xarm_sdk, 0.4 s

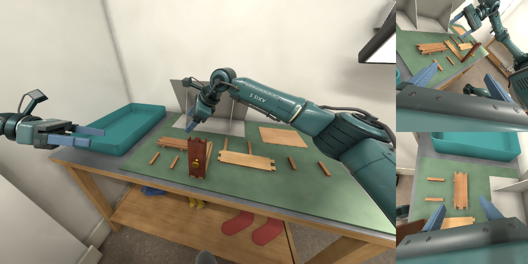R 579 62 165, 28 53 -80, 95 -2 31, 78. L 415 317 195, 27 -90 -35, -86 -39 33, 110. Base. Camera 119 4 408, 84 4 -53, 5 -100 0
right.set_servo_cartesian([579.3, 61.9, 165.3, 158.6, -30.8, 99.9])
right.set_gripper_position(606)
left.set_servo_cartesian([414.8, 317.1, 194.6, 136.8, -61.1, -26.0])
left.set_gripper_position(850)
base.move(0.0, 0.0, 0.0)

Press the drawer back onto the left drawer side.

right.set_servo_cartesian([602.3, 78.0, 108.6, 174.4, -39.3, 83.6])
left.set_servo_cartesian([414.7, 317.1, 194.8, 136.7, -61.2, -26.0])
base.move(-0.1, 0.0, 0.0)
